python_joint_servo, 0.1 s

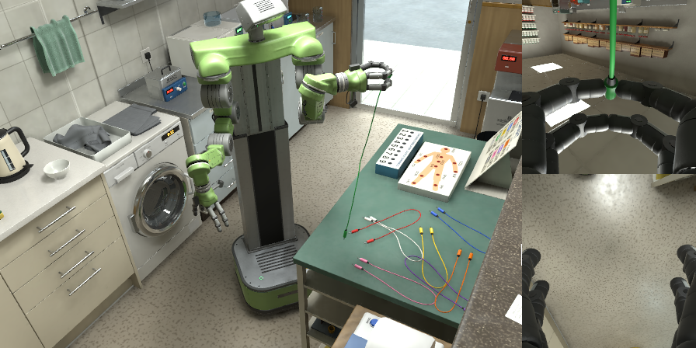R joints 26 -35 91 59 114 157 58, 397 -343 941, -2 3 -100, 87 48 0, 126, tips 18 -74 147, 18 74 147, -18 74 147, -18 -74 147. L joints -18 53 57 27 -58 -126 -3, 583 284 1487, 4 100 0, -100 4 0, 6, tips 18 12 130, 18 -10 131, -18 -6 129, -18 6 130. Torso joints 717. Base. Camera 1818 -434 2111, -80 18 -57, 27 96 -9
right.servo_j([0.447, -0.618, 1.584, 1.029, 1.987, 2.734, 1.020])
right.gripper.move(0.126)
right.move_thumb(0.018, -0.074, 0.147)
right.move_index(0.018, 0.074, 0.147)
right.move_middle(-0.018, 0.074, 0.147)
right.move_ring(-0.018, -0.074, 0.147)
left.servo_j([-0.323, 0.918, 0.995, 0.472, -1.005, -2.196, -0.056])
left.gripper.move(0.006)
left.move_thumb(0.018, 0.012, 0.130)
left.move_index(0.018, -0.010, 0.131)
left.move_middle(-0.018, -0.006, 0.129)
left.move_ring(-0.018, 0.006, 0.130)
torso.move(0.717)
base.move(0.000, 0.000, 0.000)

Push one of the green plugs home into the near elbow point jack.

left.servo_j([-0.322, 0.915, 0.997, 0.473, -1.005, -2.194, -0.057])
left.gripper.move(0.000)
left.move_thumb(0.018, 0.008, 0.128)
left.move_index(0.017, -0.003, 0.127)
left.move_middle(-0.018, -0.001, 0.126)
left.move_ring(-0.018, 0.001, 0.126)
